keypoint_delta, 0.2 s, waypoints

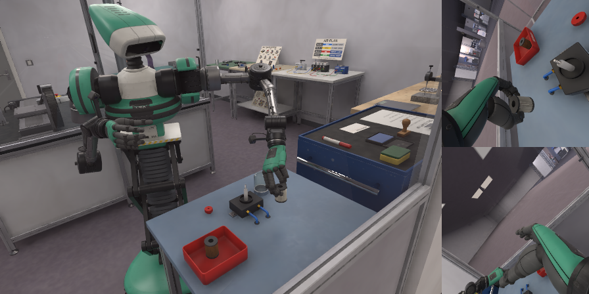R -244 258 752, 100 4 4, 4 -9 -100, 96, tips 15 -12 123, 21 106 124, 4 106 125, -13 107 122, -28 104 102. L 159 495 738, 35 90 -26, 58 1 82, 31, tips 15 -24 124, 24 -71 126, 6 -69 125, -10 -41 56, -22 -42 51. Base. Camera 611, -3 41 91, 100 7 0

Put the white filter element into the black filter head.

R500501500500499499499499499t500500500 L464480534483501471489501503t502481495i499511498m500508498r500499499l501501500 B500500500
